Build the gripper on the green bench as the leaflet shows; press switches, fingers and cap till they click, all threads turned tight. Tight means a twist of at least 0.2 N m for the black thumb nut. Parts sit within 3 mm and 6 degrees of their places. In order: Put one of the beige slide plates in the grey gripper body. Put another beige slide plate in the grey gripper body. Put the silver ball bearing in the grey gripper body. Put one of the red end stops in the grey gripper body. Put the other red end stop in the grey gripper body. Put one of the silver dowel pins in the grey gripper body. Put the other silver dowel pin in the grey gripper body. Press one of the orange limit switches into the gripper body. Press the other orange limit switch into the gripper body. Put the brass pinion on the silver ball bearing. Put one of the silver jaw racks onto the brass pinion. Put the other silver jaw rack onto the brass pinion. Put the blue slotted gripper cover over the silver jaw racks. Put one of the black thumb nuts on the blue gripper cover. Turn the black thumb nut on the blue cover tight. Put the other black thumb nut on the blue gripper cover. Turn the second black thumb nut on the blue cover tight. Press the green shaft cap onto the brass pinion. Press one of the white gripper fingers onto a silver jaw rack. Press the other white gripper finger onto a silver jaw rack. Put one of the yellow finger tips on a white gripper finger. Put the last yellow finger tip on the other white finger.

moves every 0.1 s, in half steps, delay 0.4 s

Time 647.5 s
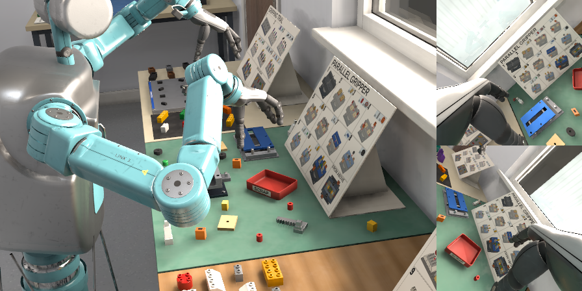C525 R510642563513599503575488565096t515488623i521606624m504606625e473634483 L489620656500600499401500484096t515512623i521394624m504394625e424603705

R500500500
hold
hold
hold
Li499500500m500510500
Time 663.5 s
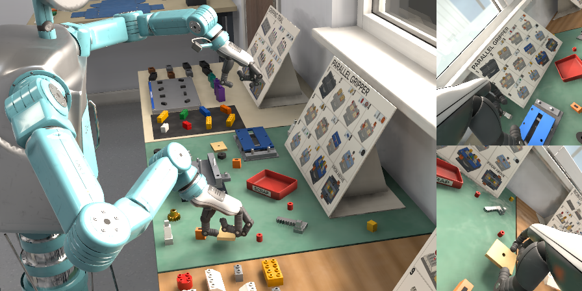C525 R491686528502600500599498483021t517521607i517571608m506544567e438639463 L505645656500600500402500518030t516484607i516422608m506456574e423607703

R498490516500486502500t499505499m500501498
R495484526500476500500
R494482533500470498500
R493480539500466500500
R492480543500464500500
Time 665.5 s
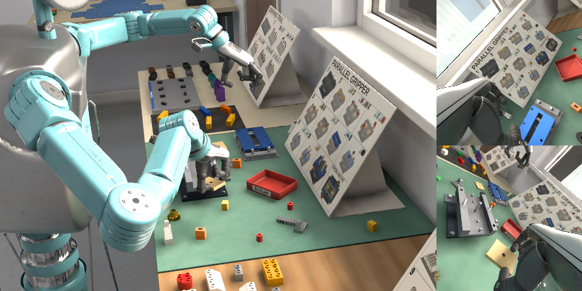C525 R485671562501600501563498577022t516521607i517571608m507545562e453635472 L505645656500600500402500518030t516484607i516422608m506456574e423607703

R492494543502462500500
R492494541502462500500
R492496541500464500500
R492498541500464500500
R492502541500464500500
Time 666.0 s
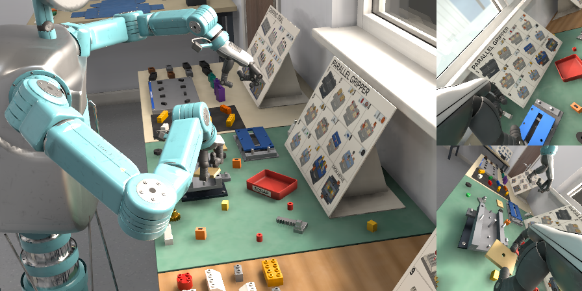C525 R483669574501600502533497594022t516521607i517571608m507545562e459635480 L505645656500600500402500518030t516484607i516422608m506456574e423607703

R492508541500464500500
R493516539500464500500
R494522533502470500500
R497528524502480500500
R498528512500490500500
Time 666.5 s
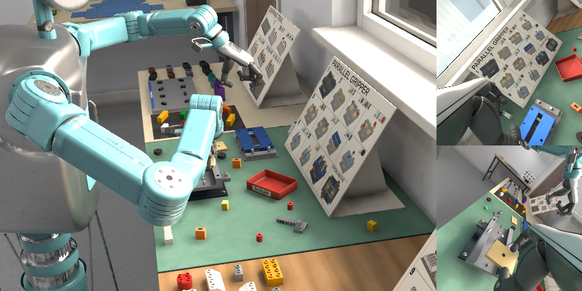C525 R481669585500600502500498600022t516521607i517571608m507545562e466635492 L505645656500600500402500518030t516484607i516422608m506456574e423607703

hold
hold
R500500500500500500500
hold
hold
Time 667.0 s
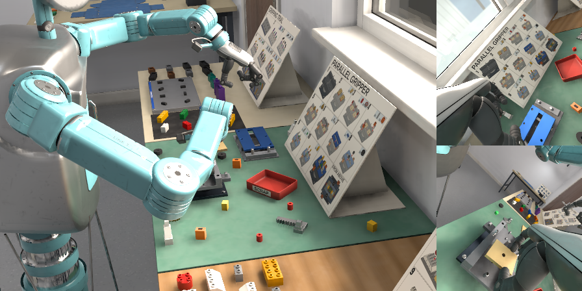C525 R480675590499600503483497599022t516521607i517571608m507545562e467637498 L505645656500600500402500518030t516484607i516422608m506456574e423607703

R498508498495502522500t501506498
R496516497491502541500e509498525
R498516500492502531500
R500512500496500512500
R502506498
R504504499
R504504501501500496500
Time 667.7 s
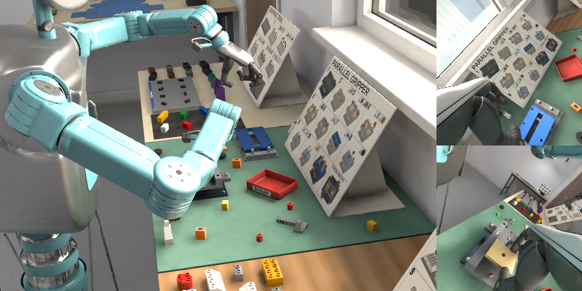C525 R479677590481598499485498599022t517521607i517571608m507545562e468637502 L505645656500600500402500518030t516484607i516422608m506456574e423607703

R500506502501500490500
R498504500503500478500
R496504497506500469500
R496508499505500474500
R498510500502500488500
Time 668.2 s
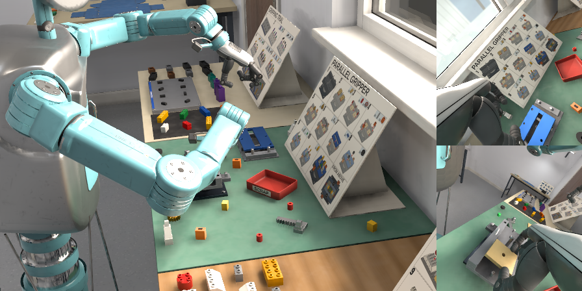C525 R479679590481598498484499599022t517521607i517571608m507545562e468638502 L505645656500600500402500518030t516484607i516422608m506456574e423607703

R500506500501500496500
R500502500
hold
hold
Rt500503499i500497499
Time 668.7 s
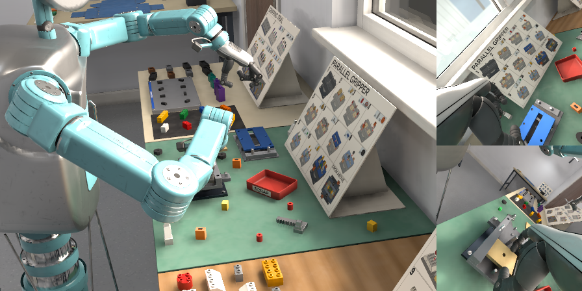C525 R480681590499600501484499599022t517521607i517571608m507545562e466639498 L505645656500600500402500518030t516484607i516422608m506456574e423607703

Rt500501500i500499500
Rt500499500i500501500
Rt500498500i500502500
Rt500497500i500503500
Rt499497500i499504500m500499505
Rm500498507
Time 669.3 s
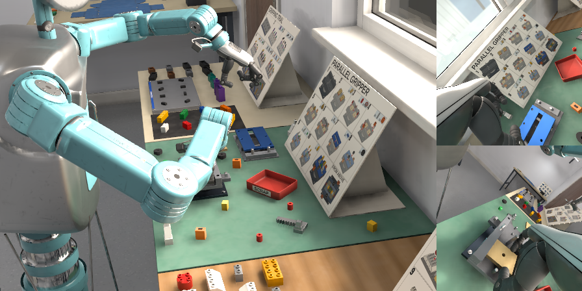C525 R480681590500600501484499599022t517521607i517572608m507545562e466639498 L505645656500600500402500518030t516484607i516422608m506456574e423607703

Rm500499509
R500492500
R500474500m500501505
R500456500
R500444500
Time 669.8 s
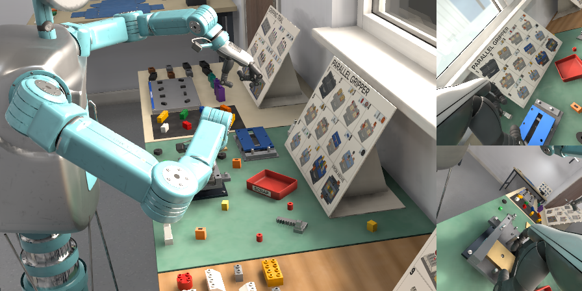C525 R480681590500600501484499599027t516518607i516576608m507543569e466639498 L505645656500600500402500518030t516484607i516422608m506456574e423607703

R500440500
R500446500
R502460500
R500482500
hold
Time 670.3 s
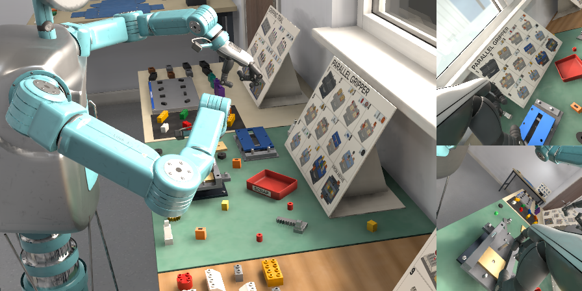C525 R479670590500600501484499599028t516518607i516576608m507544574e468634498 L505645656500600500402500518030t516484607i516422608m506456574e423607703

hold
hold
R513488480 L485520506500490500500
R526474457 L468546512500480498500
R537466436 L453570516500472498500
R544466423498500500500 L447586517500468498500
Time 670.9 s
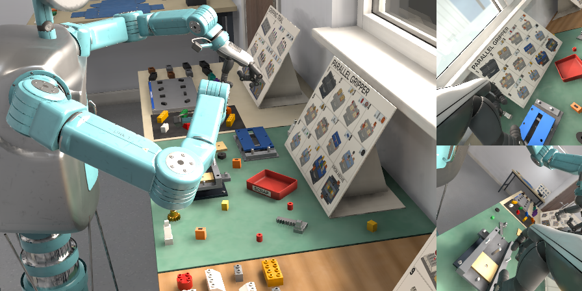C525 R480664590500600501484499599028t516518607i516576608m507544574e470632498 L505645656500600500402500518030t516484607i516422608m506456574e423607703

R550472412 L447598517500468498500
R550478410e483472447 L452600516500470498500
R550492414 L455600516500472500500
R545506421498500500500 L460594513500476500500
R531522446 L471578508500484500500
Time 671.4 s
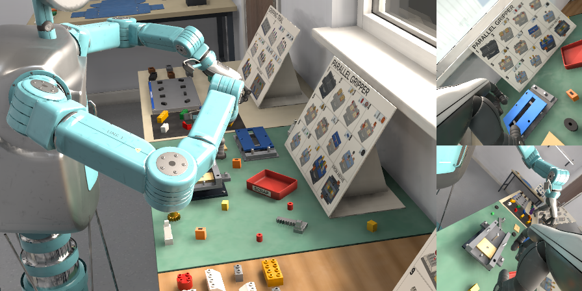C525 R490657572500600501484499599028t516518607i516576608m507544574e467626486 L493664660502600500400502493030t516484607i516422608m506456574e413614707

R518530470 L483556506500490500500e496516497
R508522489 L494530503
R503508496
hold
L500500500
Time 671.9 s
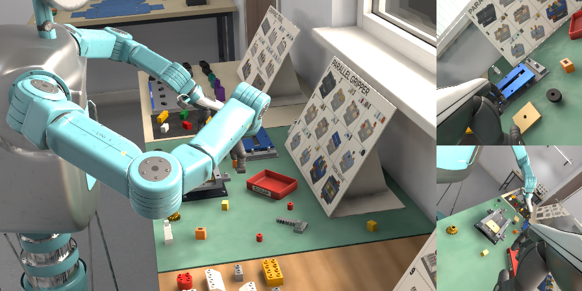C525 R499659555500600501484499599028t516518607i516576608m507544574e463625478 L484687663502600501403502474030t516484607i516422608m506456574e408622707

L500502500
L500516500
L500530500
L500532500
L500526500
L500514500
